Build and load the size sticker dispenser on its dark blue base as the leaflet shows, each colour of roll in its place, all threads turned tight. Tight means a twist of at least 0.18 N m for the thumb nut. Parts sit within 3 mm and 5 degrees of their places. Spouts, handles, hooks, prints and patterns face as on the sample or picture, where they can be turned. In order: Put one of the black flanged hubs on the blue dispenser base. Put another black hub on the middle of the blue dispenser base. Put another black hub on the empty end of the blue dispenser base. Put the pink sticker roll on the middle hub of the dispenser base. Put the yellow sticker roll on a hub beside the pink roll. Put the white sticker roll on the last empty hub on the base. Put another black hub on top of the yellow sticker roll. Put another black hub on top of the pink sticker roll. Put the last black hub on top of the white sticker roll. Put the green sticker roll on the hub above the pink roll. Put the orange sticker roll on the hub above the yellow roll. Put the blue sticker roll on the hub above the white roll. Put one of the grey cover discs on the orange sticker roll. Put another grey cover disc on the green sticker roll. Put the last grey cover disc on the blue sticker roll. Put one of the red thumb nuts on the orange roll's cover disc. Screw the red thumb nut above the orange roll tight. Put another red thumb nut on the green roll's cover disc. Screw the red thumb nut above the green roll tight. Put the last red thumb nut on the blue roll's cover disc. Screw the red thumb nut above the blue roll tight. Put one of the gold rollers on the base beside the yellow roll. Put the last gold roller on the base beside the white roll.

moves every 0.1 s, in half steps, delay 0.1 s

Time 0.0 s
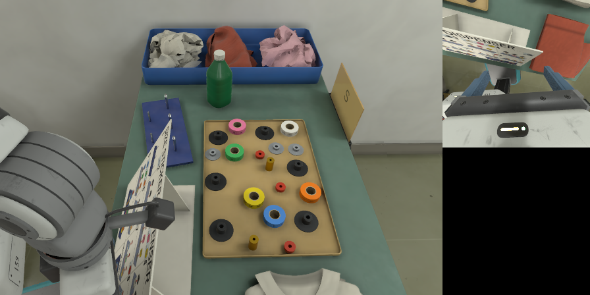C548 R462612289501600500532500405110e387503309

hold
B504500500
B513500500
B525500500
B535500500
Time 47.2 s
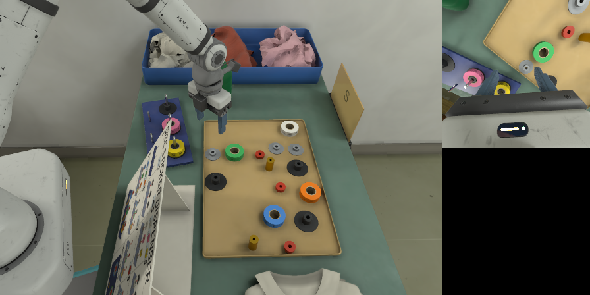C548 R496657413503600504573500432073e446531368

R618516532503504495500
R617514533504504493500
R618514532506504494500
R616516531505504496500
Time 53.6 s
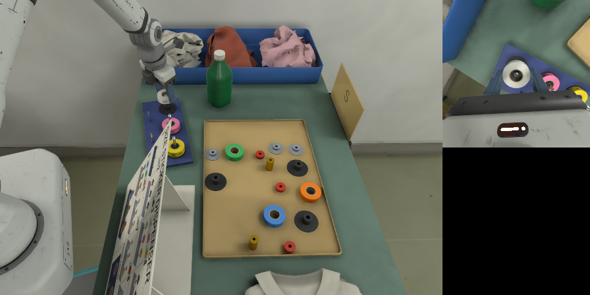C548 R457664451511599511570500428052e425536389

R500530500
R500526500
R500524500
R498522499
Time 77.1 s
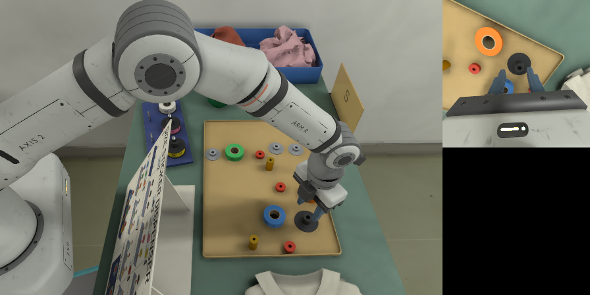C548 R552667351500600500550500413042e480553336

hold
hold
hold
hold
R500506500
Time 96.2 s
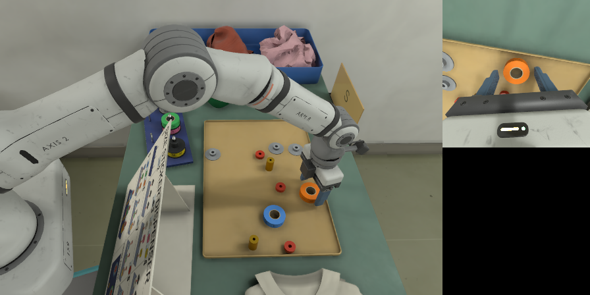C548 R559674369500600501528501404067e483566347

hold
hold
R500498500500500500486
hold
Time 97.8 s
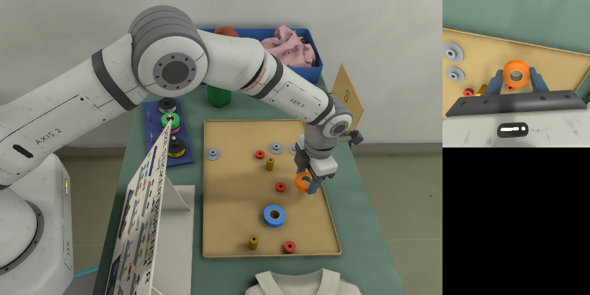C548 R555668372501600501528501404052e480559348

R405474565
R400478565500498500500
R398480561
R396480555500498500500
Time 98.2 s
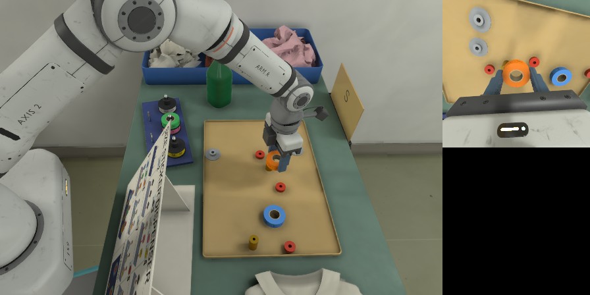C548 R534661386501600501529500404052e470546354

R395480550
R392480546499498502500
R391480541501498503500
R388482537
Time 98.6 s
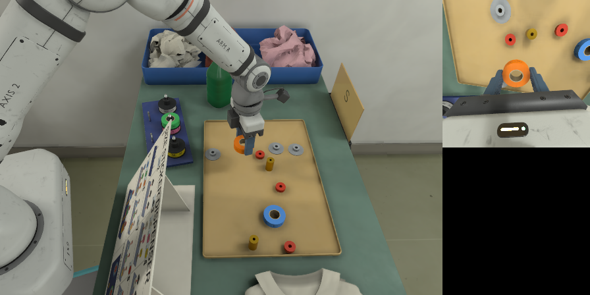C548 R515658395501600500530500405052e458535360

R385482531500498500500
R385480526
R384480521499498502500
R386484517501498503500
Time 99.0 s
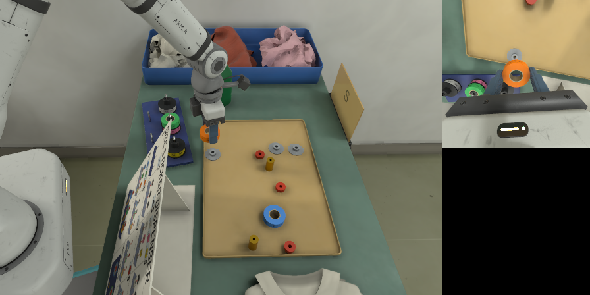C548 R490654402502600500531500405052e444526362

R392496514
R407508513
R438520508
R470524504
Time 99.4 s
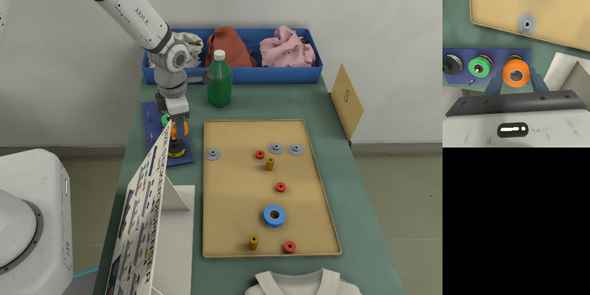C548 R469654405501600501532500405052e433520364

R493516500
hold
R500500500
hold
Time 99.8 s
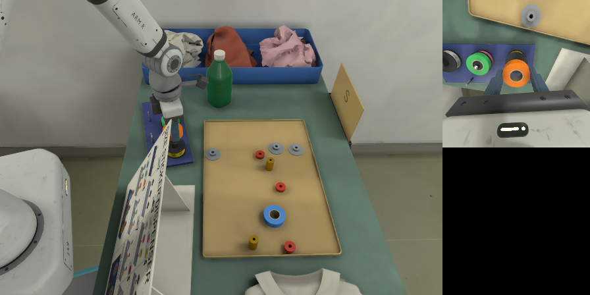C548 R467657405500600501532501405052e433521366

hold
R500506500
R500516500501498498500
R500528500
R500536500
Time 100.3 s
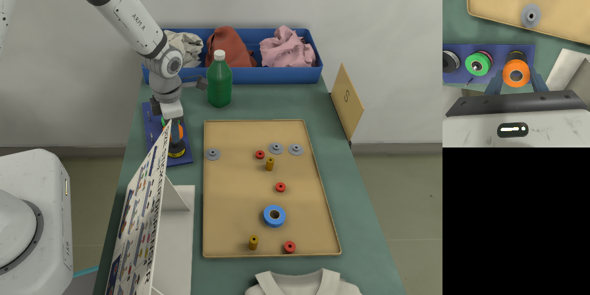C548 R467658405501600501532501405052e433522366

R500534500
R500528500
R500522500
R500522500
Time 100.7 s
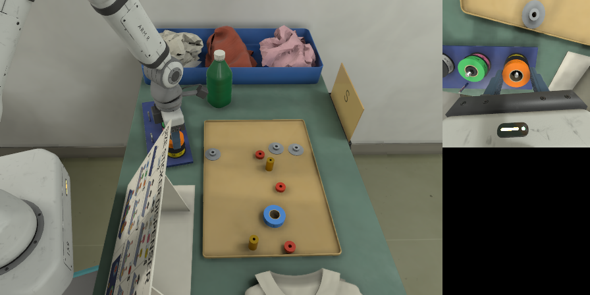C548 R467665405501600501533501405052e436526370

R500518500
R500512500
hold
hold
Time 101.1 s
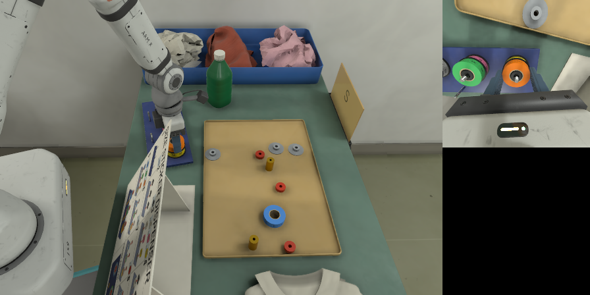C548 R467668405501600501533501405052e438528372

R500502500500500500516
hold
hold
hold
hold
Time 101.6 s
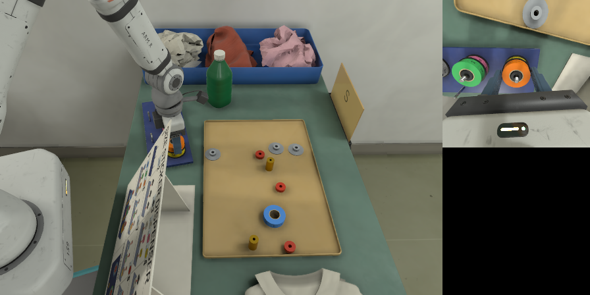C548 R467669405501600501533501405063e438528372

hold
R500496500
R500486500
R501470498
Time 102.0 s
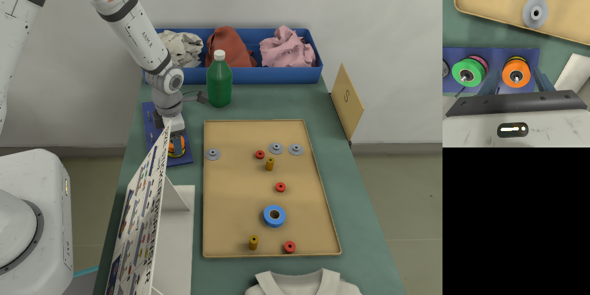C548 R467668405501600501533501405068e438528372

R504446498
R511430497
R538438494
R571460490
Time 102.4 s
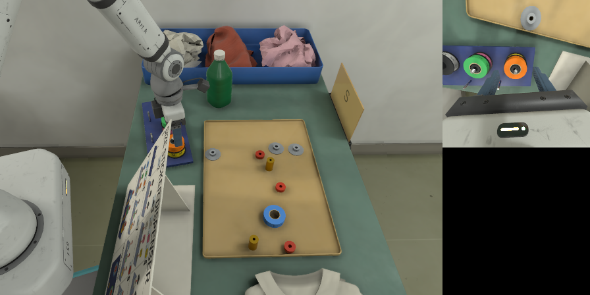C548 R469657405501600501533501405068e434523367

R600488484499498502500
R613504477499498502503
R615514469498498499500
R613516461499498497505
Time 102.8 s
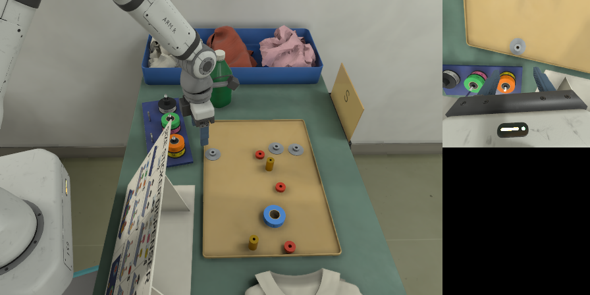C548 R489655401500600501533501406071e441524363

R607516451
R603516442500498500500
R594516430
R587516418500498500500
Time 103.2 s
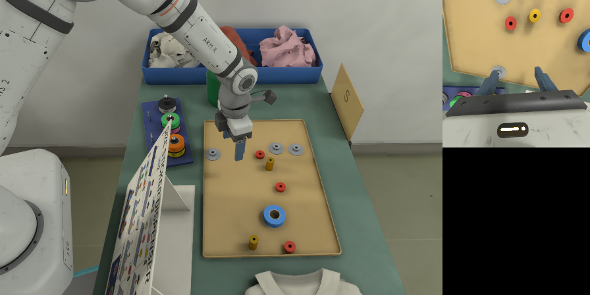C548 R510658391500600501535501406073e454531359

R577516408
R566516402499496497500
R556516396
R546518393
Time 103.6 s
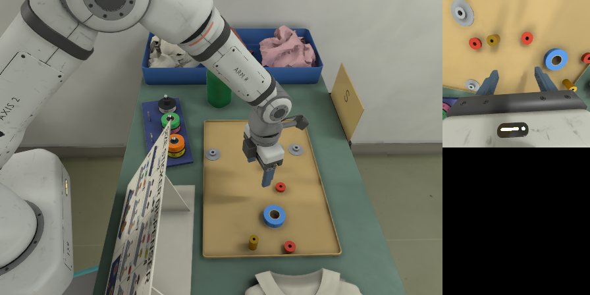C548 R524661375500600501536501407073e464536350

R538526399500498500500
R531534414
R519534447
R511530474
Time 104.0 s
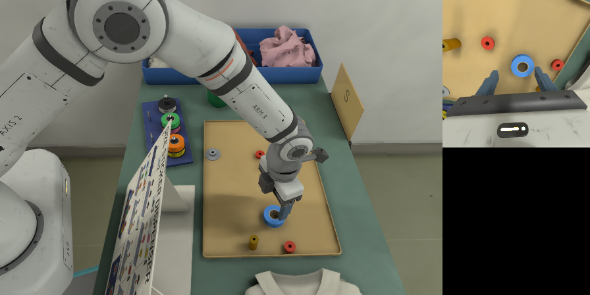C548 R533667353501600501538501407073e470540339

R503518495
hold
hold
hold
hold
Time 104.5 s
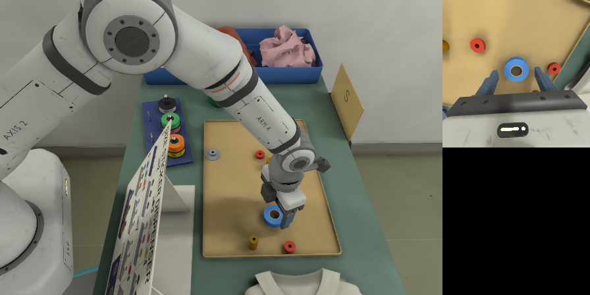C548 R534671351501600501538500407073e473543338

R498510499
R498522499500500500489
R499528497
R501526498
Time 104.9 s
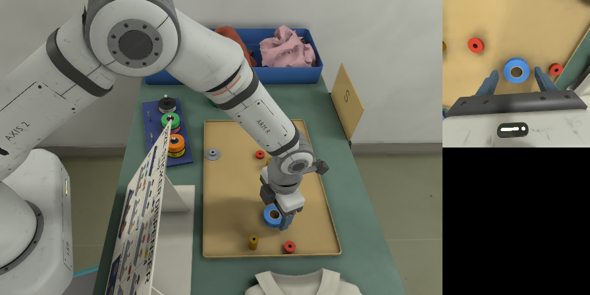C548 R533673351501600500538500407073e473544338

R500516500
hold
hold
R498500499500500500486
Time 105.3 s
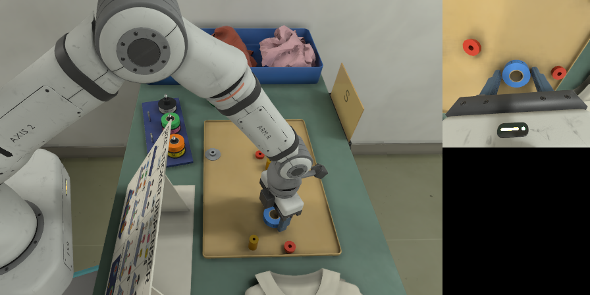C548 R534676351501600500538500407062e475546338

hold
hold
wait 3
R500486500
R497472505
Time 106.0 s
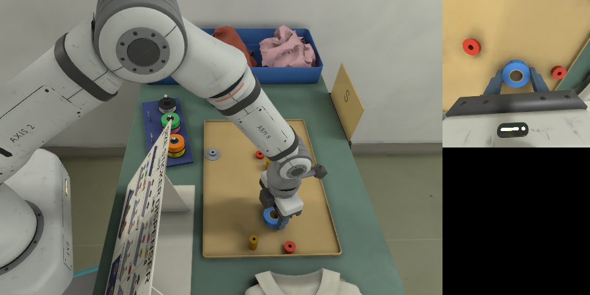C548 R533676351501600500538500407053e475546338

R487454527
R474446552
R461450579
R452464595
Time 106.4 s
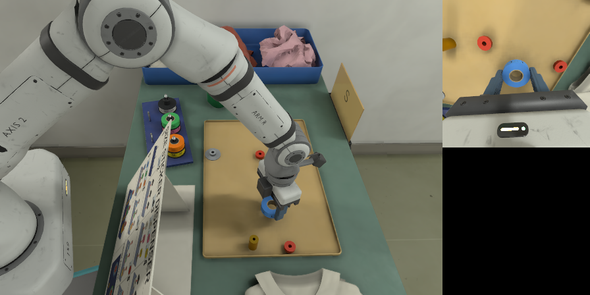C548 R531669356501600500538500407053e471541340

R446476605
R445482607
R442484605500498500500
R441484602
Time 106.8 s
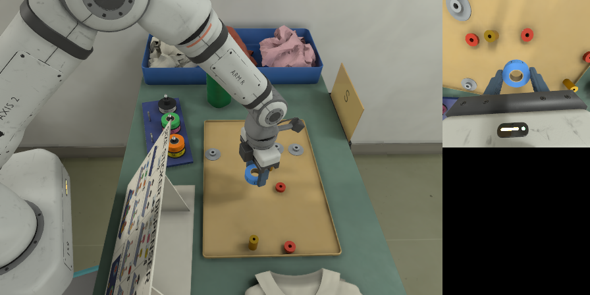C548 R521663376501600500538500407053e463536351

R438484603502498501500
R435484601
R430484596
R429484595
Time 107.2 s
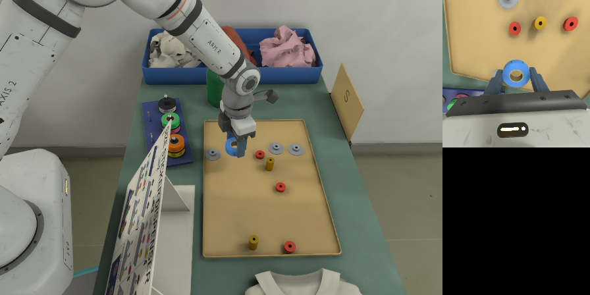C548 R510660395501600500539500408053e455534361

R425484593500498500500
R423484592
R421484588
R420486586
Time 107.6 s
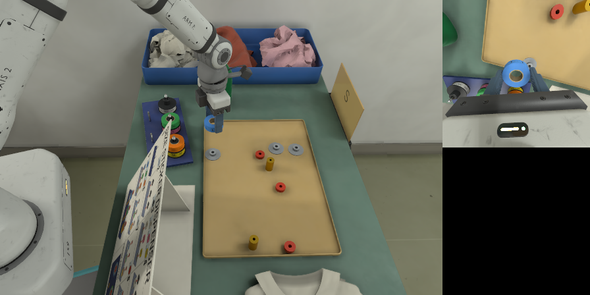C548 R493657416501600500540500408053e445532371

R417486584502498501500
R412486583
R412486581
R411488578
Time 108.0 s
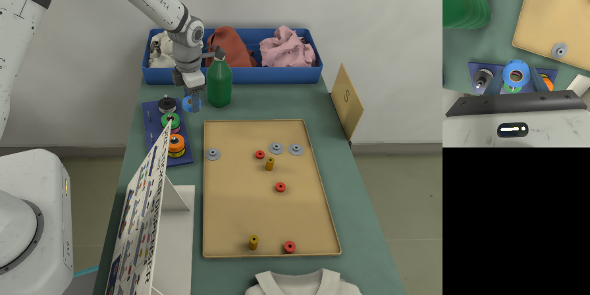C548 R476654433501600501540500409053e436532378

R417498572
R426510564
R452520544
R476524521
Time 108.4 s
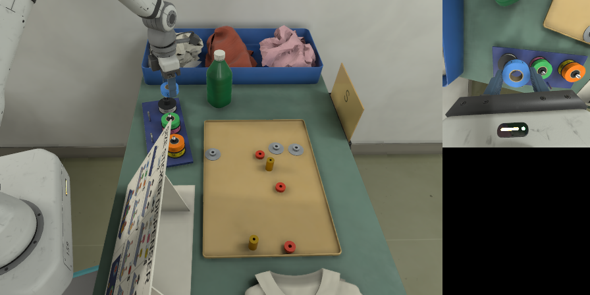C548 R459653448501600501540500409053e427533386

R493516505
R499506502
hold
hold
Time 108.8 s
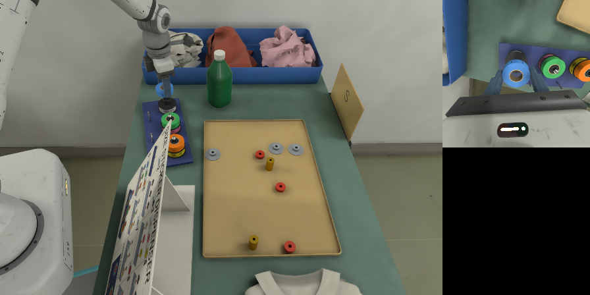C548 R456657451500600501540501409053e426536389

R501506498
R501516498
R501528498
R502536501
